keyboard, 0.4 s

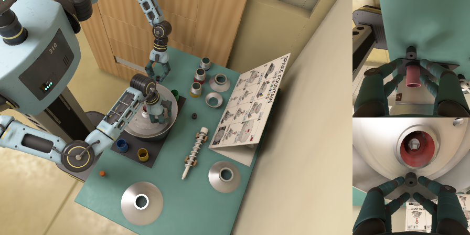R -33 999 455, 30 95 -8, 32 -2 95, 25, tips 18 -20 130, 19 21 131, -19 11 128, -19 -10 128. L -74 1088 703, -13 87 -48, 97 0 -25, 34, tips 18 25 131, 19 -25 131, -19 -25 131, -19 25 131. Base. Camera 1143, 1 91 41, 100 -1 0

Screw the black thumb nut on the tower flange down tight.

R> d3 r2 s2 k3 e2 l7 thumb 1 0 0 middle 0 6 2 ring 0 -5 2 L> x1
